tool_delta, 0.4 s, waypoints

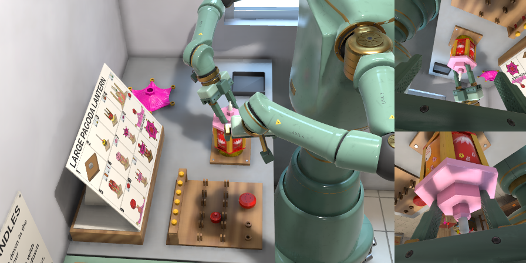R 44 1062 1161, 41 87 -28, 58 -2 82, 56. L 91 923 923, -3 85 53, -100 -1 -4, 110. Base. Camera 1220, -4 70 71, 100 5 0

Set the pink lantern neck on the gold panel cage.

R505500509500500500490 L500500500500500500500 B500500500
